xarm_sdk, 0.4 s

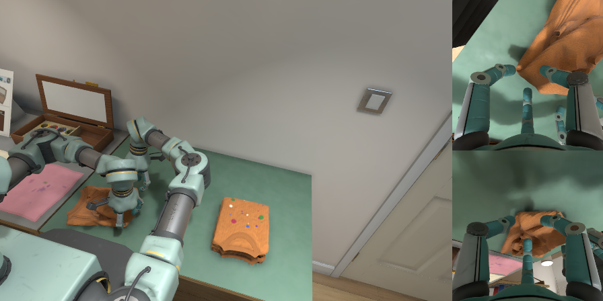R 522 70 67, -15 12 -98, -98 -16 13, 49, tips 0 -32 147, 28 17 147, -28 16 147. L 387 39 56, 6 17 -98, 20 96 18, 47, tips 0 32 147, 28 -15 147, -27 -16 147. Base. Camera -70 -363 819, 76 13 -63, 25 -96 10
right.set_servo_cartesian([522.1, 69.9, 66.9, 172.5, 8.2, -81.5])
right.set_gripper_position(292)
right.move_thumb(0.0, -32.1, 146.6)
right.move_index(28.4, 16.5, 146.8)
right.move_middle(-28.1, 16.1, 147.1)
left.set_servo_cartesian([387.5, 39.3, 56.5, 169.4, 1.5, 167.9])
left.set_gripper_position(284)
left.move_thumb(0.0, 31.9, 146.5)
left.move_index(27.7, -15.3, 146.6)
left.move_middle(-27.5, -15.8, 146.7)
base.move(0.0, 0.0, 0.0)

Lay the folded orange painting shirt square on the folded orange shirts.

right.set_servo_cartesian([522.6, 75.2, 51.4, 172.7, 8.2, -81.4])
right.set_gripper_position(291)
right.move_thumb(0.0, -32.5, 146.6)
right.move_index(28.2, 16.6, 146.9)
right.move_middle(-28.0, 15.9, 147.1)
left.set_servo_cartesian([386.7, 39.3, 51.5, 169.4, 1.8, 169.5])
left.move_thumb(0.0, 32.2, 146.6)
left.move_index(28.2, -16.1, 146.7)
left.move_middle(-27.5, -15.5, 146.8)
base.move(0.1, 0.0, 0.0)
